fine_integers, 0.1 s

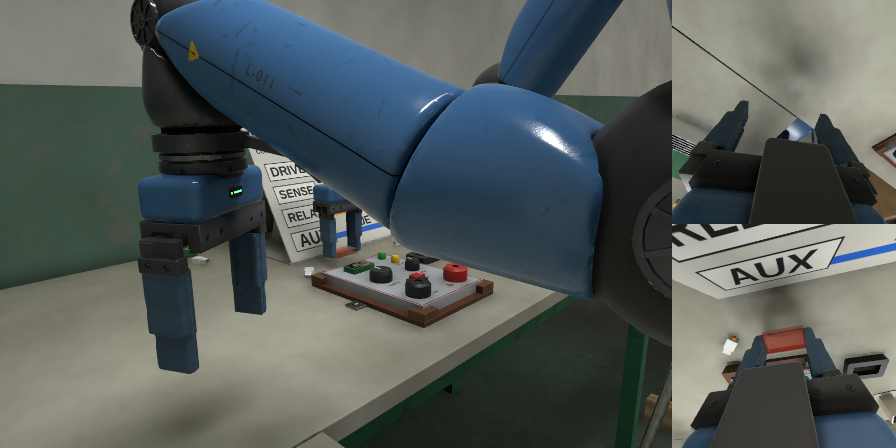R 564 -374 34, -1 0 -100, -35 -94 0, 53. L 422 133 117, 0 0 -100, 14 -99 0, 94. Base. Camera 172 405 276, 45 -87 -22, -89 -45 -3
56401,-37425,3387,-30917,5567,140,5306,42233,13298,11679,31319,2273,27,9400,0,0,0

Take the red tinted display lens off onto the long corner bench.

56413,-37630,1601,-30947,5556,27,4010,42208,13373,11744,31317,2272,27,9400,-7,4,0
